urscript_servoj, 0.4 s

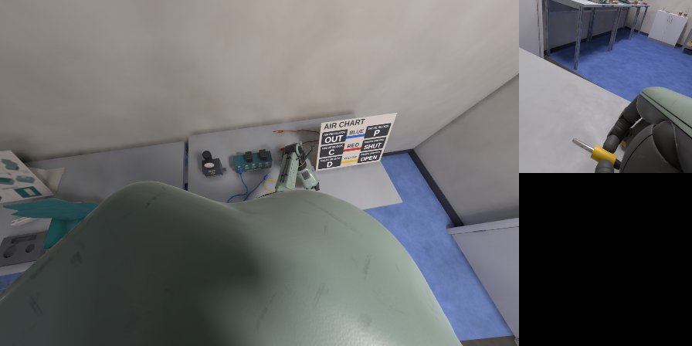R joints -19 19 62 -37 -101 151, 568 5 889, 31 -21 -93, -57 -82 -1, 2, tips 23 41 128, 24 70 130, 8 54 76, -14 52 67. Torso joints 842. Base. Camera 81 35 1801, 36 25 -90, 57 -82 0
servoj([-0.3349, 0.3325, 1.0829, -0.6517, -1.7580, 2.6302])
rq_move(250)
set_thumb([0.023, 0.041, 0.128])
set_index([0.024, 0.070, 0.130])
set_middle([0.008, 0.054, 0.076])
set_ring([-0.014, 0.052, 0.067])
set_torso([0.842])
set_base([0.000, 0.000, 0.0000])

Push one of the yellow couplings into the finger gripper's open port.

servoj([-0.3357, 0.3323, 1.0886, -0.6539, -1.7635, 2.6281])
rq_move(255)
set_thumb([0.024, 0.048, 0.125])
set_index([0.025, 0.063, 0.126])
set_middle([0.008, 0.055, 0.076])
set_ring([-0.014, 0.053, 0.067])
set_base([0.000, 0.000, 0.0004])
